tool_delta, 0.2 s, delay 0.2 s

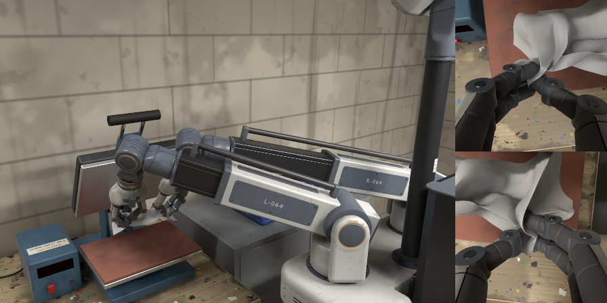R -176 471 1017, -33 88 36, 71 -3 71, 0, tips 0 -7 145, 12 2 145, -12 3 146. L -272 469 948, -23 88 41, 90 3 44, 0, tips 0 8 145, 12 0 146, -12 -2 146. Camera 1595, 0 28 96, 100 1 0

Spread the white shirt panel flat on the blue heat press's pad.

R500502499t500529481i500478487m500478487 L501502500t500470480i500524485m500523486
